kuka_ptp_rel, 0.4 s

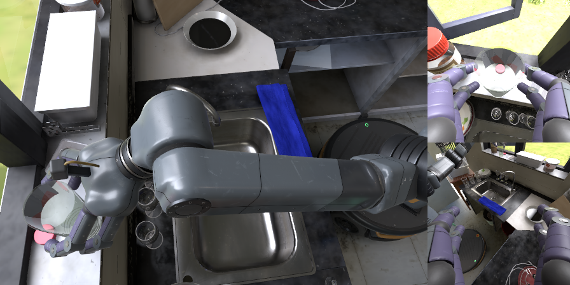R joints 71 49 -22 112 123 -92 74, 532 -91 1242, 2 83 -56, 100 -3 -1, 151, tips 22 -87 176, 22 87 176, -22 87 176, -22 -87 176. L joints 77 75 -32 40 -137 65 -82, 605 989 1093, 45 62 -65, 81 -58 0, 84, tips 22 52 176, 22 -51 176, -22 -51 176, -22 51 176. Torso joints 505. Camera 346 944 1590, 26 -37 -89, -79 -61 2

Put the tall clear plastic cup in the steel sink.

L: GRIP(65.8)
L: SET_thumb({thumb_x 0.0, thumb_y -11.9, thumb_z 0.0})
L: SET_index({index_x 0.0, index_y 12.3, index_z 0.0})
L: SET_middle({middle_x 0.0, middle_y 12.3, middle_z 0.0})
L: SET_ring({ring_x 0.0, ring_y -12.3, ring_z 0.0})
